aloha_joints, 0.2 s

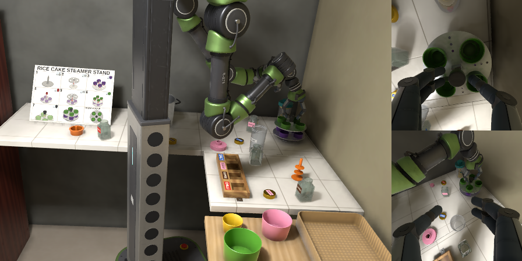R joints -6 -5 138 66 -108 69, 431 -20 1246, 53 55 -64, 72 -70 0, 54, tips 0 -36 145, 12 35 147, -12 35 146. L joints -7 31 65 21 -62 146, 701 114 1027, -1 1 -100, 80 -60 -1, 43, tips 0 30 145, 12 -29 147, -12 -29 146. Torso joints 817. Base. Camera -481 -1343 1708, 36 84 -41, 93 -37 8
[-0.117, 0.537, 1.136, 0.367, -1.085, 2.541, 0.34, 0.000, 0.030, 0.145, 0.012, -0.029, 0.147, -0.012, -0.029, 0.146, -0.103, -0.084, 2.416, 1.156, -1.886, 1.196, 0.43, 0.000, -0.036, 0.145, 0.012, 0.035, 0.147, -0.012, 0.035, 0.146, 0.817, 0.000, 0.000, 0.000]

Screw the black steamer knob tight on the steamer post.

[-0.143, 0.513, 1.176, 0.206, -1.020, 2.819, 0.34, 0.000, 0.030, 0.145, 0.012, -0.029, 0.147, -0.012, -0.029, 0.146, -0.103, -0.084, 2.416, 1.156, -1.886, 1.196, 0.43, 0.000, -0.036, 0.145, 0.012, 0.035, 0.147, -0.012, 0.035, 0.146, 0.817, 0.000, 0.000, 0.000]
